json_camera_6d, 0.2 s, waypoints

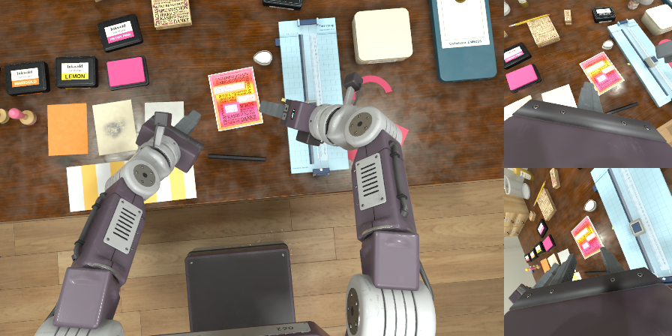R 54 -118 803, -49 -26 83, 84 13 53, 56. L -125 -106 832, 25 -51 83, 86 51 6, 0. Camera 943, 1 -5 -100
{"right": {"position": [0.054, -0.118, 0.803], "rotation": [0.243, -0.957, -0.155, 0.839, 0.128, 0.529], "gripper": 0.056}, "left": {"position": [-0.125, -0.106, 0.832], "rotation": [0.447, -0.696, -0.562, 0.860, 0.507, 0.057], "gripper": 0.000}}

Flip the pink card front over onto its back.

{"right": {"position": [0.033, -0.132, 0.845], "rotation": [0.120, -0.960, -0.255, 0.890, -0.010, 0.456], "gripper": 0.056}, "left": {"position": [-0.117, -0.115, 0.865], "rotation": [0.441, -0.715, -0.542, 0.865, 0.501, 0.044], "gripper": 0.000}}
